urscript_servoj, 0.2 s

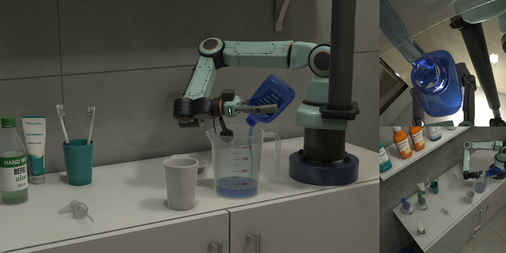R joints 9 86 54 106 -66 88 131, 96 191 213, -99 -4 11, 6 -98 19, 44. Camera -149 1534 477, 30 -93 -23, -95 -31 -1
servoj([0.1622, 1.5008, 0.9401, 1.8539, -1.1511, 1.5411, 2.2796])
rq_move(134)

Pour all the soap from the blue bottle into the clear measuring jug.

rq_move(159)
